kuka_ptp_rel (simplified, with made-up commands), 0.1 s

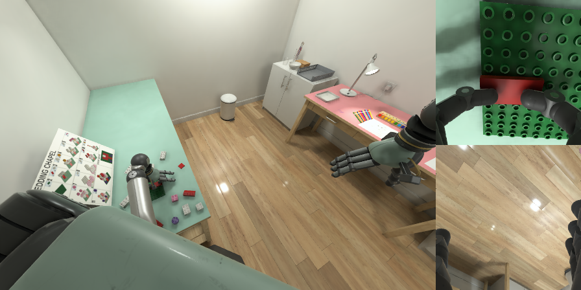R joints -39 134 40 112 -70 27 55, 490 -318 399, 0 0 -100, 0 100 0, 126, tips 0 -75 145, 23 74 147, 0 74 147, -23 74 147. L joints 2 -2 48 95 -23 -95 -68, 363 490 13, 1 0 -100, -73 69 0, 21, tips 0 21 128, 23 -98 133, 0 -18 128, -23 -102 129. Torso joints 856. Base. Head 20 49. Camera 126 25 800, 62 23 -75, 34 -94 0

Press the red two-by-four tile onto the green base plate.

R: PTP_REL {A1 -0.06, A2 0.09, A3 0.01, A4 -0.11, A5 0.02, A6 0.04, A7 -0.02}
L: PTP_REL {A1 -0.16, A2 0.22, A3 -0.40, A4 -0.67, A5 0.10, A6 0.64, A7 0.30}
L: GRIP(24.8)
L: SET_middle({middle_x 0.0, middle_y -1.6, middle_z 0.8})
